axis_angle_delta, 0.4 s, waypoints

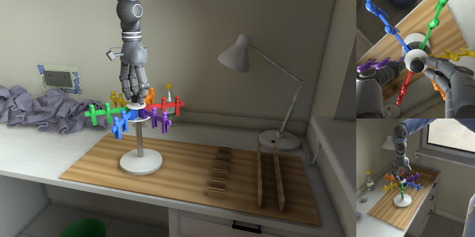R 684 -270 281, -1 1 -100, 66 75 0, 44, tips 0 -34 176, 15 32 178, -15 32 178. Base. Camera -56 -615 558, 88 24 -41, 25 -97 -1

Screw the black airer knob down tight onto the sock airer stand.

position: -1.5 0.8 6.5; rotation: -0.65 0.02 -0.76 0.6; gripper: 6.0; thumb: 0.0 -0.8 0.0; index: 0.0 0.8 0.0; middle: 0.0 0.8 0.0
base: 0.0 0.0 0.0
